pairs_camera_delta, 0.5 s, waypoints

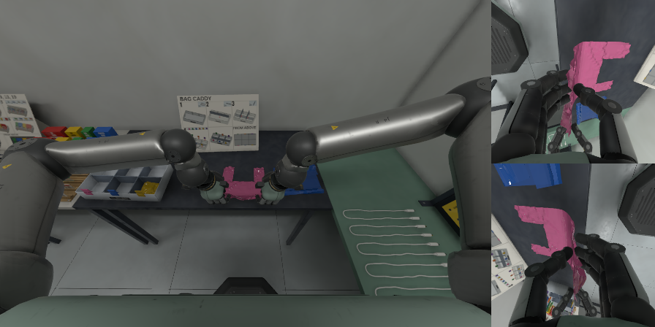R 68 113 617, -19 39 90, 5 92 -39, 0, tips 0 -9 144, 23 12 146, 0 8 146, -23 10 146. L -86 111 616, 19 39 90, 5 -92 39, 0, tips 0 9 144, 23 -12 147, 0 -8 146, -23 -10 147. Base. Head 0 49. Camera 1430, 0 -66 -75

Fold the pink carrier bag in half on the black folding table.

R: position x=+0 y=+0 z=+0 thumb thumb_x=+0 thumb_y=+1 thumb_z=+0 index index_x=+0 index_y=+0 index_z=+0 middle middle_x=+0 middle_y=-2 middle_z=-1 ring ring_x=+0 ring_y=+0 ring_z=+0 | L: position x=+0 y=+0 z=+0 thumb thumb_x=+0 thumb_y=-1 thumb_z=+0 index index_x=+0 index_y=+0 index_z=+0 middle middle_x=+0 middle_y=+1 middle_z=+0 ring ring_x=+0 ring_y=+0 ring_z=+0
